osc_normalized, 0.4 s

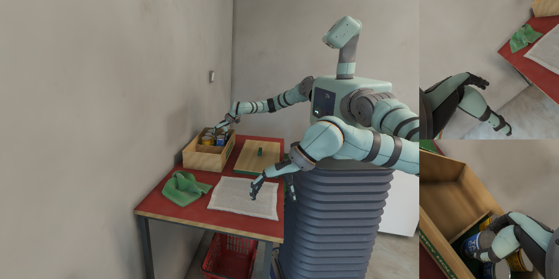R 502 -300 95, 0 0 -100, 99 -12 0, 39, tips 14 10 105, 18 61 105, 4 63 105. L 406 471 212, 0 0 -100, -98 20 0, 81, tips 13 10 103, 18 -89 104, 3 -90 105. Base. Camera 577 1002 564, -1 -94 -34, -100 1 0

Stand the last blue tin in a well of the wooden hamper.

[-0.002, -0.001, -0.061, 0.000, 0.000, 0.000, 0.39, 0.000, 0.000, 0.000, 0.000, 0.000, 0.000, 0.000, 0.000, 0.000, 0.000, 0.000, 0.000, 0.000, 0.000, 0.000, -1.00, 0.000, 0.000, 0.000, 0.000, 0.000, 0.000, 0.000, 0.000, 0.000, 0.000, 0.000, 0.000]
